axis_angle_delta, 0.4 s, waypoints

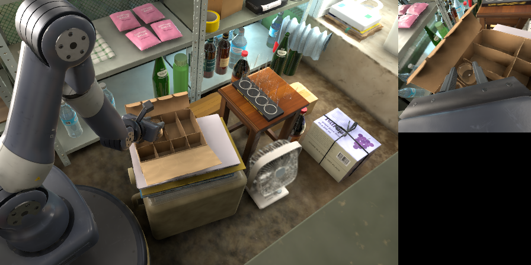R 479 89 513, 71 32 -63, 42 -91 0, 39. Base. Camera 149 -454 1298, 42 43 -80, 75 -65 5

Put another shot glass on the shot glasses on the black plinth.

position: 0.0 -1.7 8.9; rotation: 0.05 0.29 0.95 0.6; gripper: 3.3
base: 0.0 0.0 0.0
